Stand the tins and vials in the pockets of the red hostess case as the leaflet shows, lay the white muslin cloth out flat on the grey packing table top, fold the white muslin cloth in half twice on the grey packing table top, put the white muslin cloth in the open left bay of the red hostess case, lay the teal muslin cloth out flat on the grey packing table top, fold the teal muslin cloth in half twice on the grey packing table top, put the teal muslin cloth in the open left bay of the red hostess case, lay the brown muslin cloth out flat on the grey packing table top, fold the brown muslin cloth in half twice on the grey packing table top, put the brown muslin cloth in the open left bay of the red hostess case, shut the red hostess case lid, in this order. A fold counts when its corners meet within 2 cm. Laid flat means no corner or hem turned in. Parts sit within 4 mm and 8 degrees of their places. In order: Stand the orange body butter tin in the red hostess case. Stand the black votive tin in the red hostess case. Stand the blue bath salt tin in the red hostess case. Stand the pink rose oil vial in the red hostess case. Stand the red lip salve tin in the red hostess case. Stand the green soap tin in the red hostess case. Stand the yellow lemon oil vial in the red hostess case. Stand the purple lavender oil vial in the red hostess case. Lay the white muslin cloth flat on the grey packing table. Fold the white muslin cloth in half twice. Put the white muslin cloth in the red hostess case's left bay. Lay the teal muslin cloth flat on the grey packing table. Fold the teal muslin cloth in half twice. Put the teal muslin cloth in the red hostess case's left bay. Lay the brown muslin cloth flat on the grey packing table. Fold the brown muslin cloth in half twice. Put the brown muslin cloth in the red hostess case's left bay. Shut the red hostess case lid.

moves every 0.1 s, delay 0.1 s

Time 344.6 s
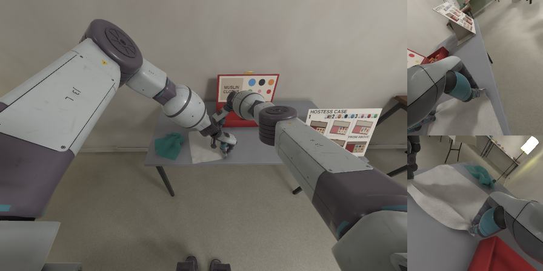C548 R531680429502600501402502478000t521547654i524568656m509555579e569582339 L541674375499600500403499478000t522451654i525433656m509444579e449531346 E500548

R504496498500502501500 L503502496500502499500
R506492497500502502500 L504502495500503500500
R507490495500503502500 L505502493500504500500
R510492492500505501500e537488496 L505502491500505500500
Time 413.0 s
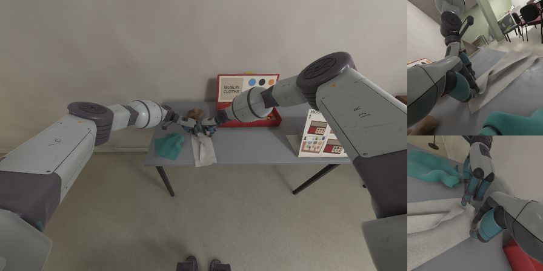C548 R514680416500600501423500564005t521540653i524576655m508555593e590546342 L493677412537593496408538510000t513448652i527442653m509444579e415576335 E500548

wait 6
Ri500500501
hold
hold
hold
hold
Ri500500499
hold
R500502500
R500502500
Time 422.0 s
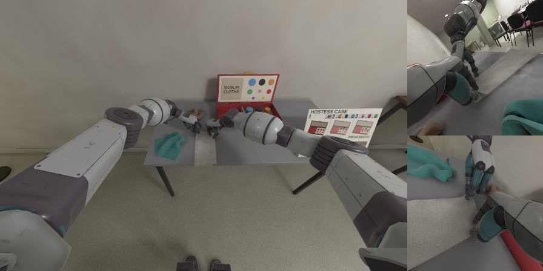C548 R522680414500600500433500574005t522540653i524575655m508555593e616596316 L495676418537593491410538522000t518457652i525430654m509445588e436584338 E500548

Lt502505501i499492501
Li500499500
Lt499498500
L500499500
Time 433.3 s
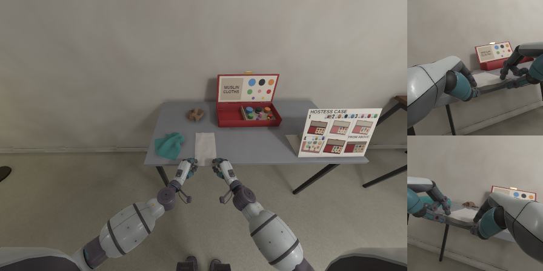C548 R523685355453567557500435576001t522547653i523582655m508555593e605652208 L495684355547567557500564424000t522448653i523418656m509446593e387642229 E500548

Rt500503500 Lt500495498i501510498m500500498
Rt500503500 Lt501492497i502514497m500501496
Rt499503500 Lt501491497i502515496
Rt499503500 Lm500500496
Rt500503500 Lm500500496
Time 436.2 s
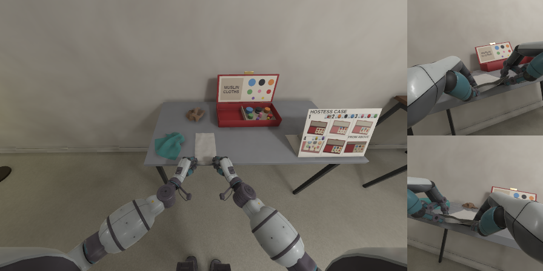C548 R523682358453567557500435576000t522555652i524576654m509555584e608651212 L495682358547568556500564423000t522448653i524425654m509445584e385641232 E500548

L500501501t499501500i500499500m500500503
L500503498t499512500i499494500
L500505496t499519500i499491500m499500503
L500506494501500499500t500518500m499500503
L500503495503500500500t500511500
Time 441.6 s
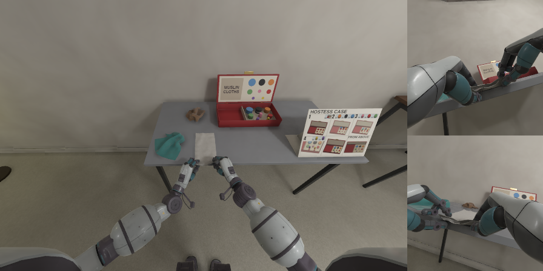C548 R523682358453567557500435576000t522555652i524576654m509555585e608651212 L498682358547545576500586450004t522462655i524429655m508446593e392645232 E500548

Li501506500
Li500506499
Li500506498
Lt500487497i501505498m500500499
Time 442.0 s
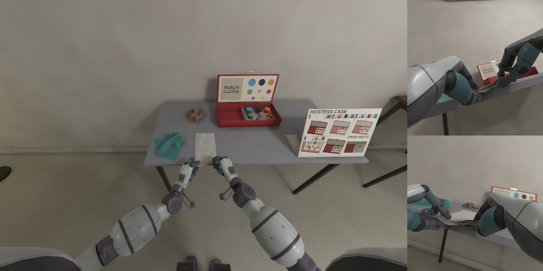C548 R523682358453567557500435576000t522554652i524576654m509555585e608651212 L498682358547545576500586450001t522462655i525436655m508446593e392645232 E500548

Lt500486497i501504499m500500497
Lm500500496
Lm500500496
L500499502t500487497i501505498m500500497
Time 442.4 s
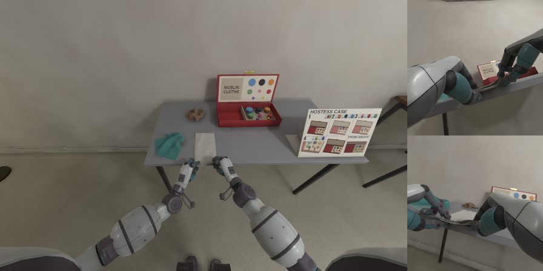C548 R523682358453567557500435576000t522555652i524576654m509555585e608651212 L498682358547544576500586450000t522460655i526437655m508446589e392645232 E500548

Li501506498e502502498
L500499501t499487497
L500499500m500500499
L500499500
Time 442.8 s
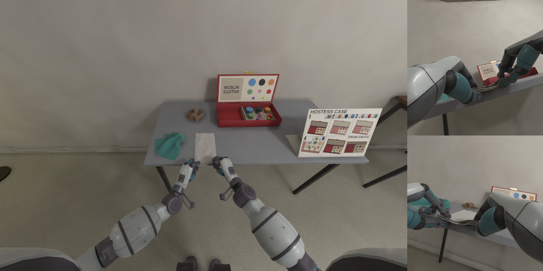C548 R523682358453567557500436576000t523555652i524576654m509555585e608651212 L498681357547544576500586450000t522457655i526436655m508446587e392646231 E500548

L500499500t500488496i501508497m500500498
L500499499t500487496i501509497
L500499499t500487496i501510496m500500498
L500499499t500486496i501512496m500500498
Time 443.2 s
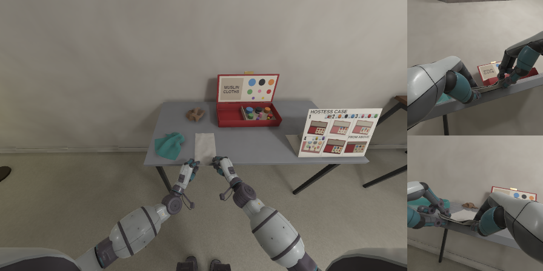C548 R523682358453567557500436576000t523555652i524576654m509555585e608651211 L498681357547544576500587450000t522456654i525436655m508445585e392646230 E500548

L500499499t500488497i501509497m500500496
Lt500490497i501508497
Li501508497m500499497
Lt500488497i501508497
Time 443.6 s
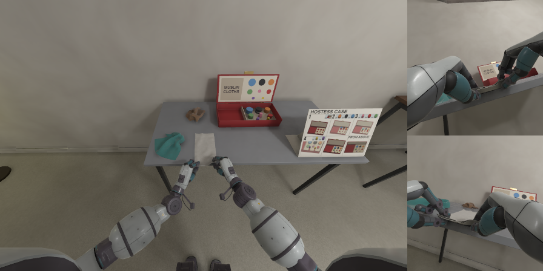C548 R523682358453567557500436576000t523555652i524576654m509555585e608651211 L498680356547544576500587450000t522457654i525437655m508445581e392645230 E500548

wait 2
R499501500 L500499500499500500500
R499500498 L499498499
R498500496 L498498497498500500500
R498499495t500506499i501494499m500500499 L497498496497500500500
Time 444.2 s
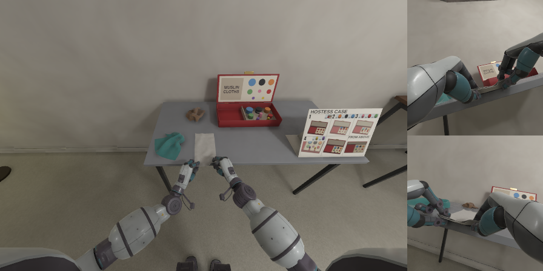C548 R523682357453567557500436576000t522555652i524576654m509555585e608651211 L498680356547545576500586449000t521457655i525437654m508444580e391645229 E500548

R497498494t500506498i501493498m500500498 L497497495496500500500
R497498493t499503499i500496499m500500497 L497496495495500500500
R497498492 L497496495495500500500
R497498492 L497496494496500500500
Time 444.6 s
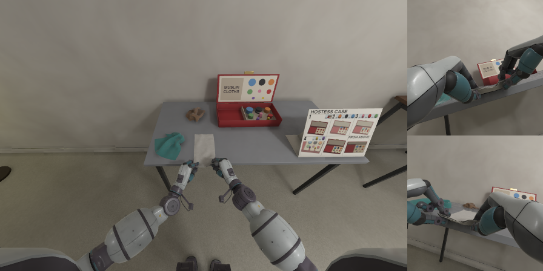C548 R522681354453567557500436576000t522555653i524576655m509555583e607651209 L497679354547549573500583444000t521457655i525437654m508444580e390645225 E500548

R497498493 L497497495496500500500
R498499495 L498497496497500499500
R499499497 L498498497498500500500
R499500498 L499499498
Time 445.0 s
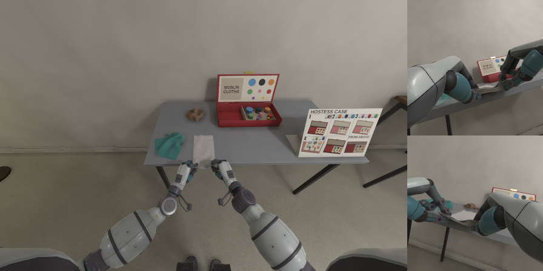C548 R520680352453567557500435576000t522555653i524576655m509555582e607650206 L496678352547553570500580440000t521457655i525437654m508444580e390644221 E500548

L500499500499500500500
hold
L500500500
hold
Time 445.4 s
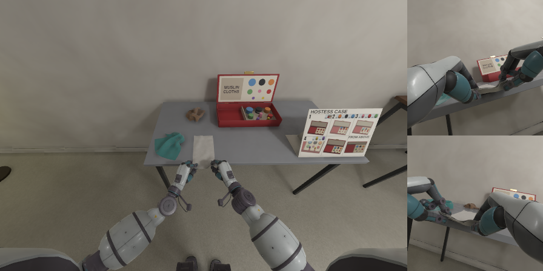C548 R520680351453567557500435576000t522555653i524576655m509555582e607650205 L495677351547554569500579438000t521457655i525437654m508444580e390644220 E500548

R500499500
R500496500e509497506 L500498500499500500500
R500493501499501499500e516494512 L500496501497499500500
R500488503497501499500e522492519 L500493502495499501500e510504488
R500484505496501499500 L500491502494499501500e510504488
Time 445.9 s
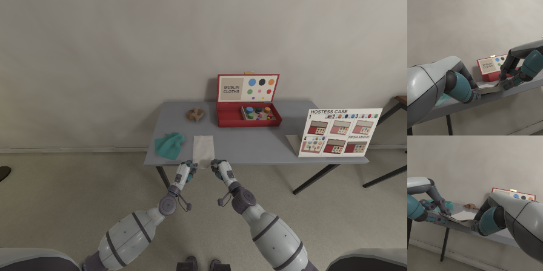C548 R520679351454568557500436577000t522555653i524576655m509555582e610649208 L495677352547556569500578437000t521457655i525437654m508444580e391645219 E500548

R500481506495501499500t500504499i501495499 L499489503492499500500e502501497
R500478508494501499500t500505498i501494498m500500499 L500486505491499500500e493497509
R500479510493500499500t500507498i501493498m500501498 L501486506491500501500e482491523
R500480511493500499500t500508497i501492498m500501497 L501487507491500501500t501486496i502508497e474485534
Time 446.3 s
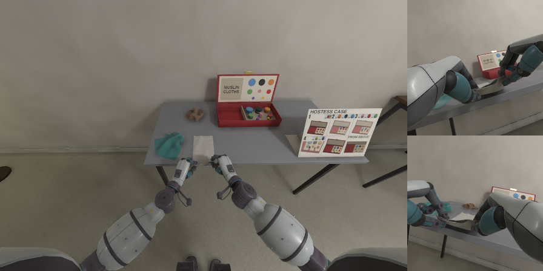C548 R520671354456572553501442581000t522555653i524576655m509555582e621645220 L495672353546563563501570429000t521457655i525437654m508444580e392645218 E500548

R500482512492500499500t500509497i501491498 L500488508491500501500t501485496i502510497m500500499
R500482513492500499500t501510496i502490497 L500488508490500501500t501483495i502511496
R500483514492499500500 L500487509490500501500t501482495i502512496
R501485514492499500500 L499487510490500500500t501482494i502515494
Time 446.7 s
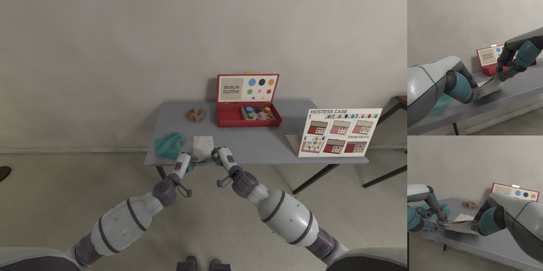C548 R520664359457578545501451587000t522555653i524576655m509556579e630639235 L496667356545571554500560420000t522456654i526436655m508444579e382639233 E500548

R501486516492500500500i501490497e511485536 L499487511490500500500t501481494i502517494
R501488516492500500500 L499485513491500500500
R501489518492500500500 L500485515491500500500
R501491518492500500500 L499484518490501501500
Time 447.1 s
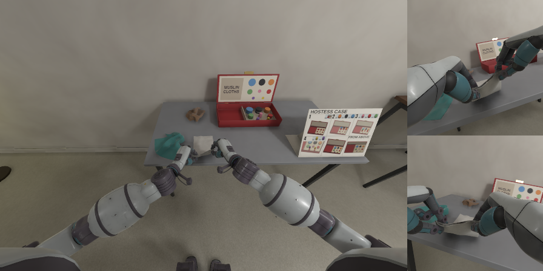C548 R520659364456582536500460592000t522554653i524575654m509556579e634633250 L496662359544577545500550413000t521455654i525436655m508444579e377633247 E500548

R501493518492500500500 L499485520490501500500m500500499e492480539
R501496518492500500500 L499486522491500500500e495481537
R500499519492500500500 L500489521491500500500
R500498519492500500500 L500491522490500500500
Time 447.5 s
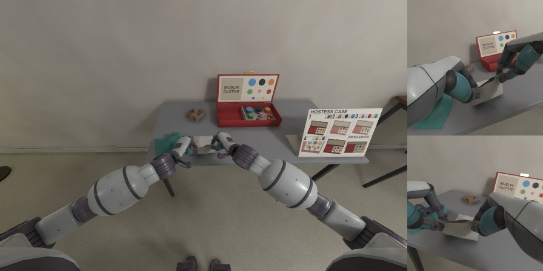C548 R520656372456586525500472596000t522554653i524575654m509556579e634629261 L495656368544584533500536407000t521455654i525436655m509444578e374626262 E500548

R500499519492500500500 L500496522490501500500
R500499520492500500500 L500497523491501500500
R500500521492500500500e496489526 L499499523491500500500
R501500521492500500500 L499500523491500500500
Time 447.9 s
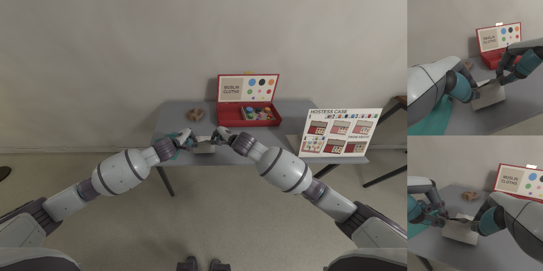C548 R520656379456588516501482598000t522554653i524575654m509556579e632626272 L495654376544587522500525403000t521455654i525436655m509444578e375620275 E500548

R501500520492500500500 L500501524491500500500
R500501520492500500500 L501501524491500500500e508488526
R499501520492500500500 L500501524491500500500
R500502519492500499500 L499502523491500500500
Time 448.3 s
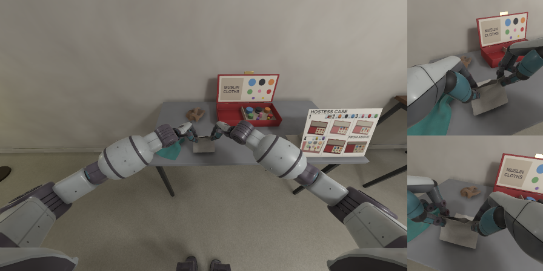C548 R520656387456590505501494600000t522554653i524575654m509556579e629622282 L496655385544589510500511401000t521455654i525436655m509444578e379616285 E500548

R500505519492500500500 L500504522490500500500
R500506519493500500500t500509497i501491498 L500505523491500500500
R501509519493500500500t500508497i501493498 L500508523491500500500
R501512519492500500500t500510497i501492498 L500512522491500500500t502483495i503515495
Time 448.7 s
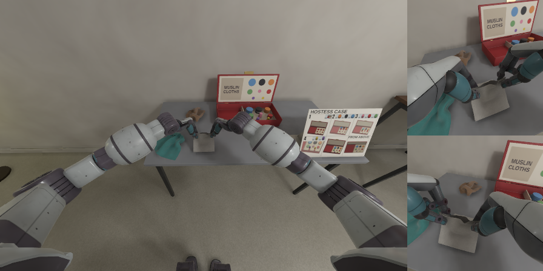C548 R520658396456590493500508600000t522554653i524575654m509556579e624619291 L496657396544590496500496400000t521455654i525436655m509444578e384612295 E500548

R500514518492500500500t501506498i501495498 L500515521491500500500t502482494i503517494
R500514517492500499500t501507498i501494499 L500517521491500500500t502481494
R500516516493500499500t501508497i501493498 L500519519491500500500e518496518
R500517515493500500500t500509497i501491498 L500519517492500500500e517496516
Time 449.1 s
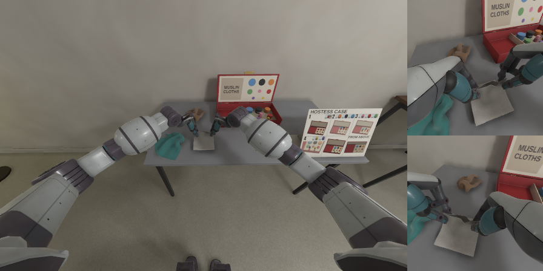C548 R520664403456588482500520598000t522554653i524576654m509556579e618618298 L496664405544588483499481402000t521455654i526436655m509444578e392611303 E500548

R500516511494500500500i501492498 L500519513494499500500
R500513508496501500500t501507497i501494498 L500516510495499500500
R500510506497501500500t501506498i501495498 L499512506496500501500t501483495i502515495
R500507504498500500500t500505499i500497499 L500508504t501487496i501510496
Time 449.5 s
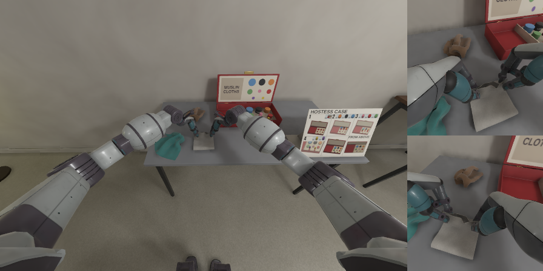C548 R520671408456586474500529596000t522554653i524575655m509556579e612618303 L496671410545586474500471404000t521455654i525436655m509444578e399610309 E500548

R500503502m500499501 Lt501488497i501509497
Rm500499502 Lm500500501
hold
Rm500500502
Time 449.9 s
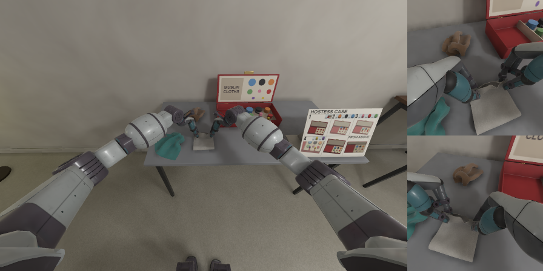C548 R520673409456585472500531595000t521555653i524576655m509555580e610618304 L496674411544586472499469405000t521456655i525436655m509444578e401611310 E500548

hold
L500501500
R500501499 L500501500499500500500
R500502498499500500500 L500502499
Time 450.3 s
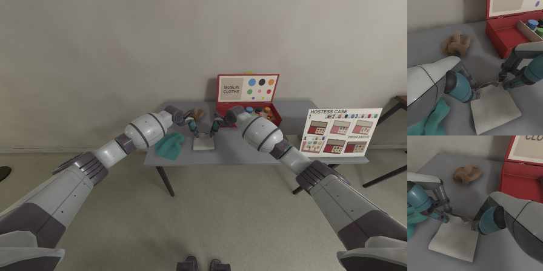C548 R520673409456585473500531595000t521555653i524576655m509555582e610618304 L496674411544586472500470405000t521456655i525436655m508444579e401611310 E500548

R500503498 L500503498499500500500
R500503498498500500500 L500504496498500500500
R500503497 L500504496
R500503497499500499500 L500503497499500500500
